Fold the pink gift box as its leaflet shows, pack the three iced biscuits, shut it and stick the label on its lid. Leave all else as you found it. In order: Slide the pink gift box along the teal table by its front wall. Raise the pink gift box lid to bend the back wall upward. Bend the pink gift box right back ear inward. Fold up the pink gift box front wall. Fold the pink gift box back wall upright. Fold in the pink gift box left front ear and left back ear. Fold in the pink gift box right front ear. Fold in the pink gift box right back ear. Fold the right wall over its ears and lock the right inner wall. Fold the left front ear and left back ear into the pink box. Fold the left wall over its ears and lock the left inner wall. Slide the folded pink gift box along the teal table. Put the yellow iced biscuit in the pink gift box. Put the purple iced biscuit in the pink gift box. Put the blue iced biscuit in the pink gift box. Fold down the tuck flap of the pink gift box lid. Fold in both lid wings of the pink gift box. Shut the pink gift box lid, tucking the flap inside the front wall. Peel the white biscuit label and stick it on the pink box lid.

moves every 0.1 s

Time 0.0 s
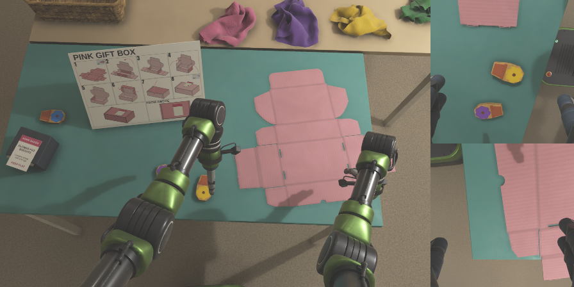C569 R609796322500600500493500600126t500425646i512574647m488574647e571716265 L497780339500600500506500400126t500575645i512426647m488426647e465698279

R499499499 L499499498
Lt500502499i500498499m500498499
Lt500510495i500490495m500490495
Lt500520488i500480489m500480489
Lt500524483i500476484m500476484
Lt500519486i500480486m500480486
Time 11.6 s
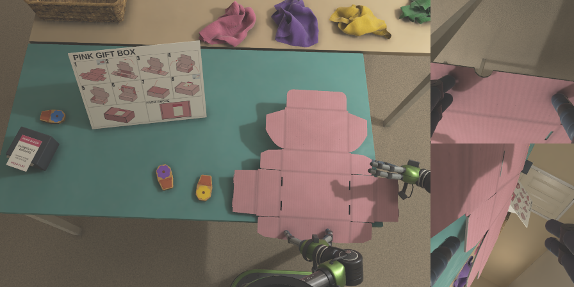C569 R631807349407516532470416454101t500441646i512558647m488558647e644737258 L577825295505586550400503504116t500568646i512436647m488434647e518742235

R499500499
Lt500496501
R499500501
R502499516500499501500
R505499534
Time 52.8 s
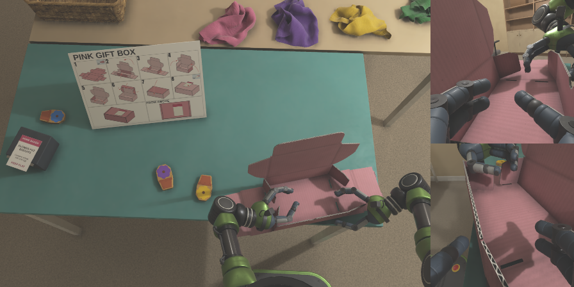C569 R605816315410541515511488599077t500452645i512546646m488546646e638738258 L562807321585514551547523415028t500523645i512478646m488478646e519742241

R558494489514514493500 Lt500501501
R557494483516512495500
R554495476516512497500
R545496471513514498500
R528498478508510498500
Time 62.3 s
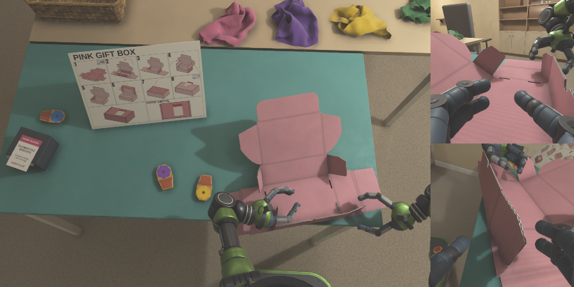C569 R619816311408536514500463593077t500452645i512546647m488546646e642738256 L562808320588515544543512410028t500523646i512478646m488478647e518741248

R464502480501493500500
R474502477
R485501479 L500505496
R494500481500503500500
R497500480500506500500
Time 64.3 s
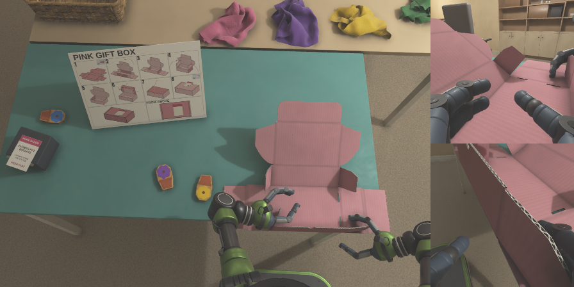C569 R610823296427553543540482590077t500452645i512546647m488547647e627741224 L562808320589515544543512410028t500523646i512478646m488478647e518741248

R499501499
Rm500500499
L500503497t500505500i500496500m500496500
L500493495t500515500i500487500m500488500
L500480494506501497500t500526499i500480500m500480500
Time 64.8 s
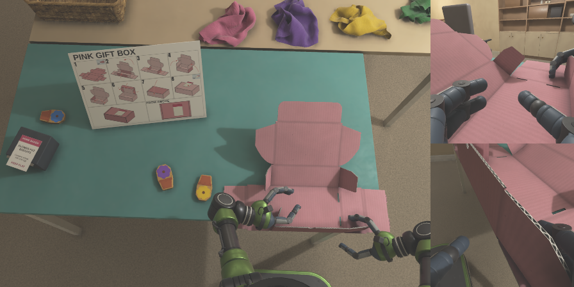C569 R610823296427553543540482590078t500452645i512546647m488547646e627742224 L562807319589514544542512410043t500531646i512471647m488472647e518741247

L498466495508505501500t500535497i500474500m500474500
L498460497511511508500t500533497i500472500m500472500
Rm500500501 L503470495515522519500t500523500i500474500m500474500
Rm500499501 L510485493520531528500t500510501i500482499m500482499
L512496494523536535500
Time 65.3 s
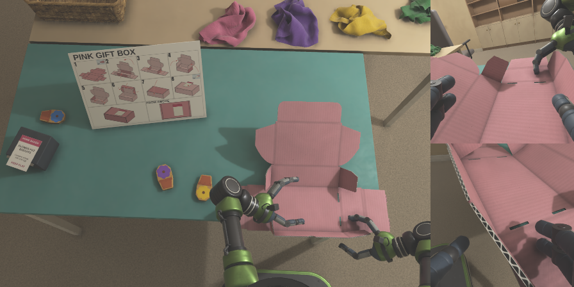C569 R610823296427553543540482590078t500452645i512546647m488547646e626742224 L564796317593529523511537408116t500568645i512436647m488436647e520742240

L509500498524537537500t500499501
L505502503525536539500i500499500
L502504506525535540500
L501508509525535541500
L502511511525534541500
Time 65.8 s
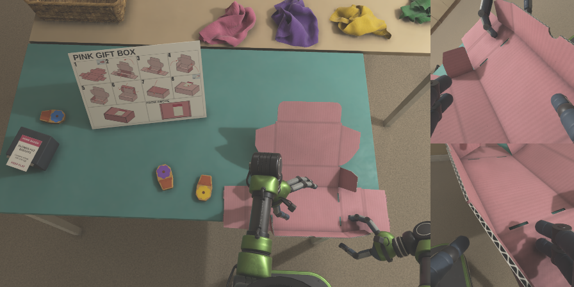C569 R610823296427553543540482590078t500452645i512546647m488547647e626741223 L565799318566575497440551439117t500567645i512434647m488434646e522741245

L504512513525535540500
L506511513525536539500
L510504516526537538500
L512501517526536536500
L511515515521529529500
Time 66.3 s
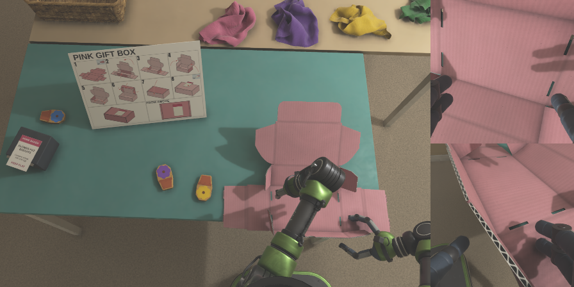C569 R610823296427553543540482590077t500452645i512546647m488547647e626741223 L568803325516598508401516497117t500567646i512434647m488434646e528741249

Rm500499501 L506535510515520521500
L502550506508511512500
L499550504
L499541503
Rm500499500 L499531500
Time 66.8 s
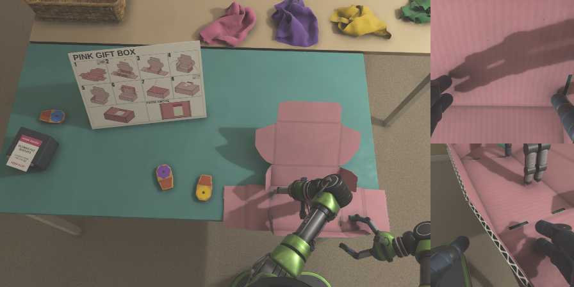C569 R610823296427553543540482590077t500452645i512546647m488547647e626741223 L569822328503599517401501512117t500567646i512433646m488434646e533740252

L499518499
hold
hold
hold
Rm500497500
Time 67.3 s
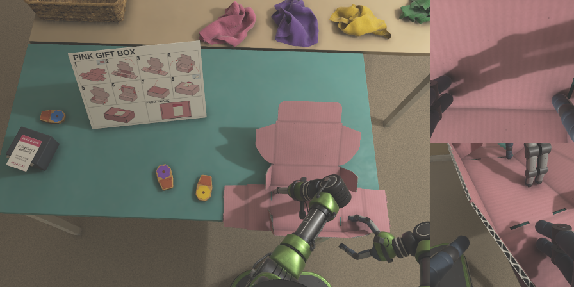C569 R610823296427553543540482590078t500452645i512546647m488548647e627741224 L569822328504598517401502512118t500568645i512433646m488434646e533739253

L498511498
L498510498t500498501i500501502
hold
hold
Rm500497500 L498510498
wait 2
R501494494506495502500t500509501i500492500m500491500
R505488490513489503500t500513501i500488500m500488500 L498509498t500497501
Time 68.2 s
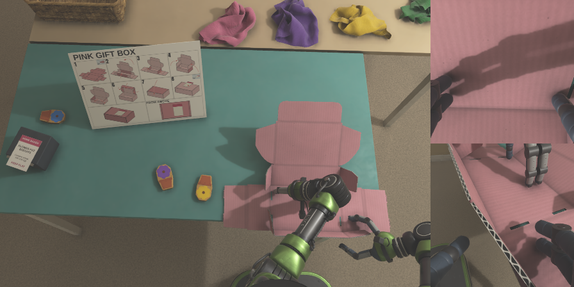C569 R610822296426552543539481590075t500453645i512545647m488545647e626741224 L569822328504599517401502512118t500568645i512434647m488434646e533739253

R514483492518482503500t500512500i500488500m500488500
R523483499520479502500t500501500i500499500m500499500
R526489507519479501500t500509498i500493499m500492499
R523496512518480500500t500504500i500496500m500496500
R515496522516482499500t500505500i500495500m500495500
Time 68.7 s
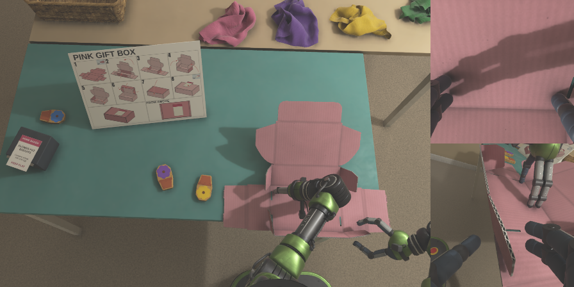C569 R618817295414539533515456589049t500468645i512533646m488533646e629742230 L569822328504599517401502512117t500568645i512433647m488434646e533739253

R508491529514484499500t500506499i500495499m500495499
R498487534512486499500t500518495i500487497m500486497
R489486534510487500500t500499500i500499500m500499500 Li500502500
R478488531507489500500m500503501
R471490525505490500500t500489503i500506502
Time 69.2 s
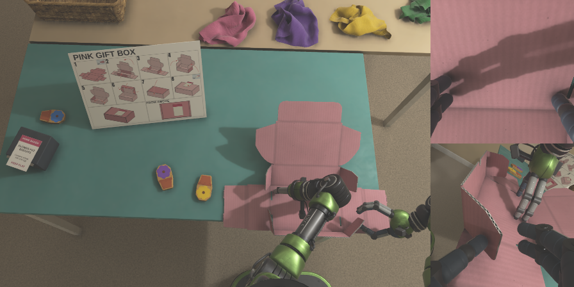C569 R617812308408534520496441581038t500472644i512527646m488527646e635741242 L569822328504599517401502512118t500568645i512433646m488434646e533739253

R465494517502492500500t500493502 Li500502501
R464497510501493500500
R463500501500494500500 Lt500496501
R465503495500495500500
R469505488500495500500 Li500502502
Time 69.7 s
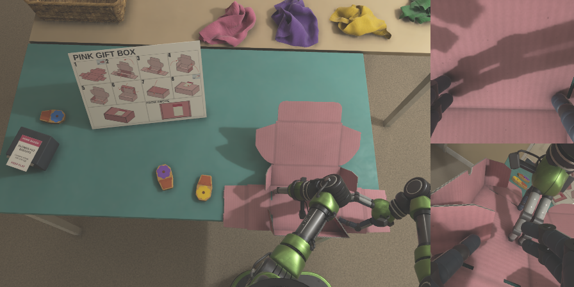C569 R602811311407534510487440579048t500465646i512530647m488530647e634741245 L569822328504599517401502512117t500568645i512433646m488434646e533739253

R475506485500495500500t500501500 Lt500496502i500503502
R483505485
R492503491t500502499
R509497504502503499500
R526491516504506498500t500501499
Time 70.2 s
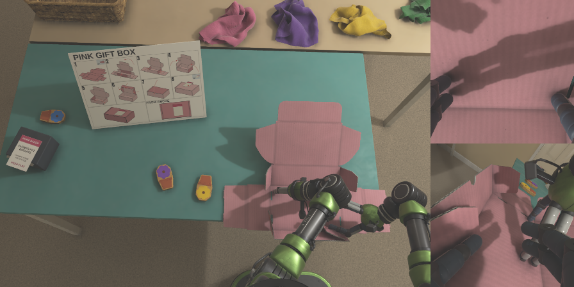C569 R595812307406535507484439578046t500468646i512530647m488530647e632741242 L569822328504599517401502512117t500568646i512433646m488434646e533739253

R544489518506510496500
R555490515506512494500 Li500504502
R558492520507514493500
R554493532507514492500
R541495546507513491500 Lt500496501
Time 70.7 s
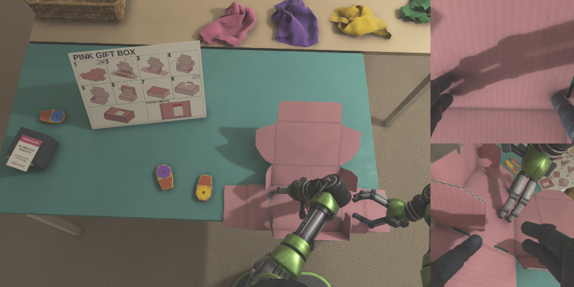C569 R617808316412540527492433574045t500468645i512530647m488530647e634741241 L569822328504598517401502512117t500568646i512433647m488434646e533739253

R527498555506513491500
R509502558506512492500
R494503554505510493500
R480500540504506495500 Lt500496501
R471495525 Li500504502
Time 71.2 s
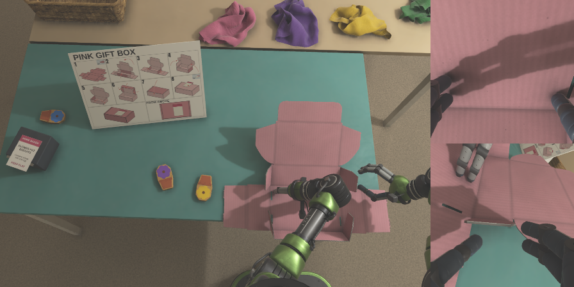C569 R621808339423547543495428569045t500468645i512530647m488530647e637740251 L569822328504599517401502512117t500568646i512433647m488434646e533739253

R467491509
R466489499 Lt500496501
R465492497
R465497499 Li500505501
R467504504t500501501
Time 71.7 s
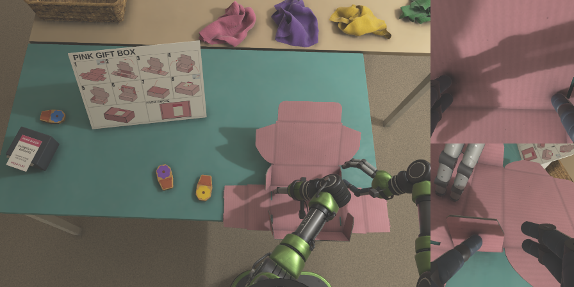C569 R607805341424547544495427569046t500468645i512530647m488530647e633741248 L569822328504599517401502512117t500568645i512433647m488434646e533739253

R472510507
R478513509
R483512510 Li500505502
R490509508
R496505504 Lt500495501
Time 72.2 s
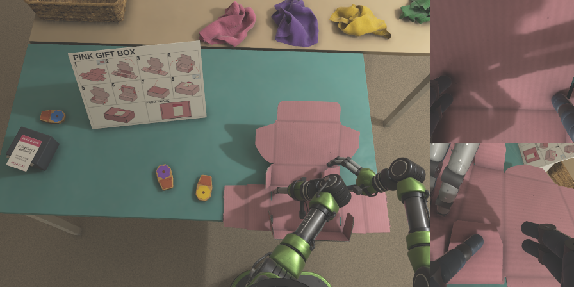C569 R597809344423547544495428569044t500469646i512530647m488530647e632740252 L569822328504599517401502512117t500568645i512433646m488434646e533739253

R509494495
R521485488
R538484486t500499499
R546490489 Li500506503
R537496494
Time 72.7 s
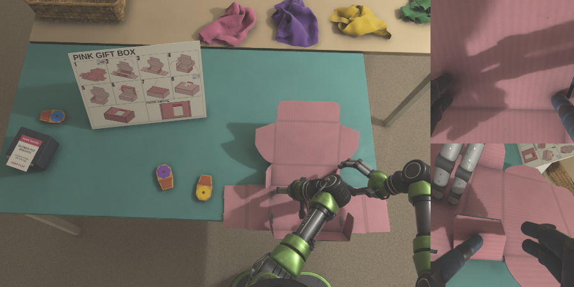C569 R608805341423547544495427569045t500468645i512530647m488530647e634741248 L569822328504599517401502512117t500567645i512433646m488434646e533739253

R520500498 Lt500496502i500507503
hold
R501500500 Lt500495502
L498510498i500506502
hold
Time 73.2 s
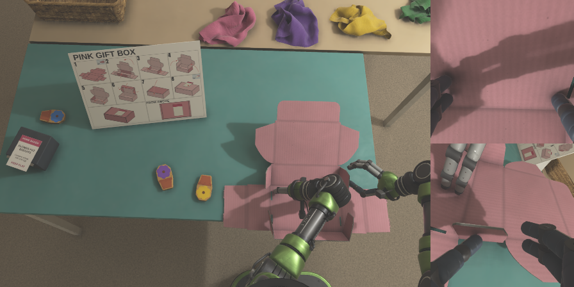C569 R613805340423547544495427569045t500468645i512530647m488530647e635740248 L569822328504599517401502512117t500568645i512433647m488434646e533739253

L498509498t500495502
Li500507501
R504496497493505506500t500504500i500495500m500495500
R511488490480515517500
R514480484468523527500t500504500i500495500m500495500
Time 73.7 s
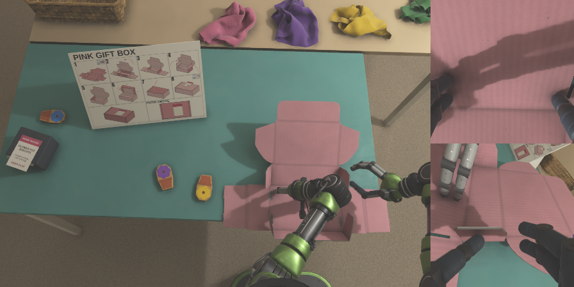C569 R615803338423544546510437577039t500471645i512527647m488527647e635740248 L569822328504599517401502512117t500568646i512433646m488434646e533739253

R509477481462527532500t500504500i500495500m500495500
R495484489466524529500t500504500
R478499504476517521500t500504500 Lt500494501
R466512517487510512500i500497499m500497499 Li500507503
R460521524494504505500t500510497i500491498m500491498 L498509498
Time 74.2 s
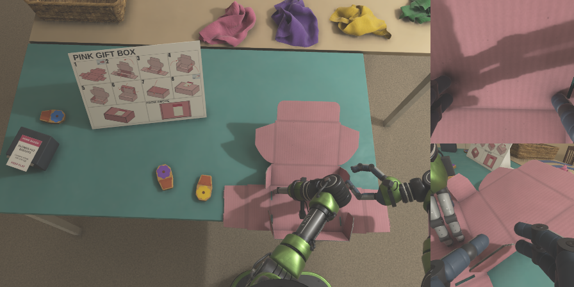C569 R609800338423538552547479586029t500476645i512522646m488522646e636740249 L569822328504599517401502512117t500568645i512433646m488434646e533739253

R462523522t500503499i500497499m500498499 L498510498
R467522517t500499501i500502501m500502501
R476518507 Li500508503
R487513497 L499509497
R494506490499501502500 Lt500494502
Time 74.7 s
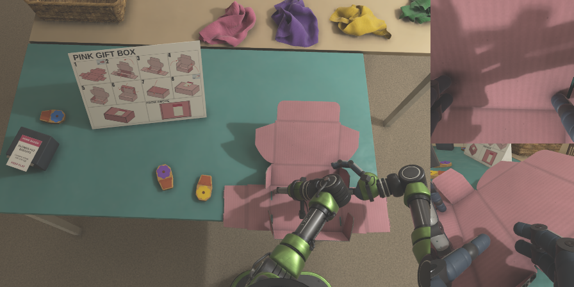C569 R598808343423538551548481586028t500477645i512522647m488522647e635738258 L569822328504599517401502512117t500568645i512433647m488434646e533739253

R497497485497503505500 Li500508503
R496490483494504509500
R495486479492505512500
R494485476490506515500 L498509498i500508502
R494487473489507516500m500499500
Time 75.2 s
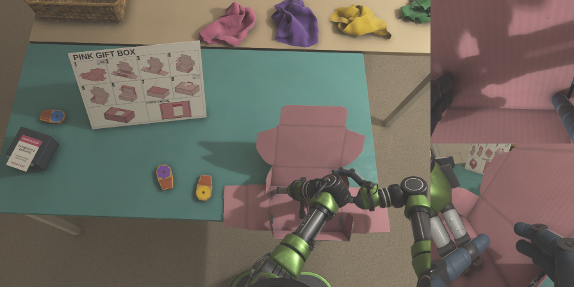C569 R596804334421531553555498583029t500477646i512522647m488523647e634740249 L569822328504599517401502513117t500568645i512433647m488434646e533740253

R495490473488506516500
R495493473489506517500
R496496475489505516500
R496500477490505515500
R497502482492504512500m500498499
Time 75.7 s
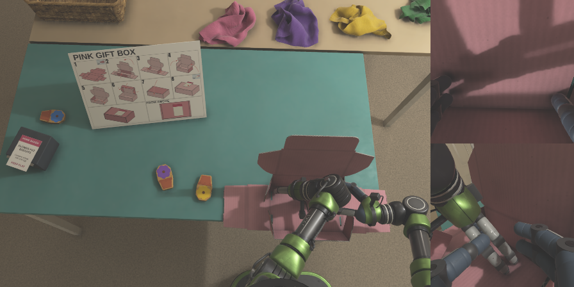C569 R595801324420522555560524577029t500477646i512522647m488523647e633742240 L569822328504599517401502512117t500568645i512433647m488434646e533739253

R498504487494503509500 Lt500493502i500509502
R499504492496502506500
Lt500493502
Rm500499500 Lt500493503i500509503
R499501500499500501500
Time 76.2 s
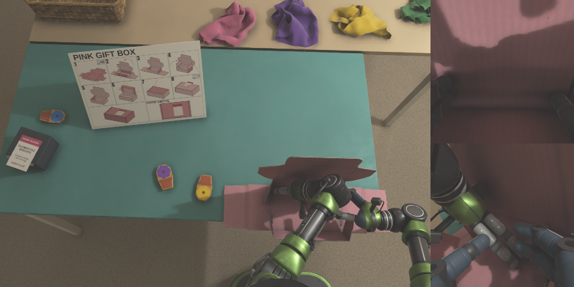C569 R594802321420519556559531574028t500477646i512522647m488521646e632742239 L569822328504599517401502512117t500568646i512433646m488434646e533739253

hold
Rm500501501
hold
Li500510503
R499503500
R498505499m500501500 Lt500493501
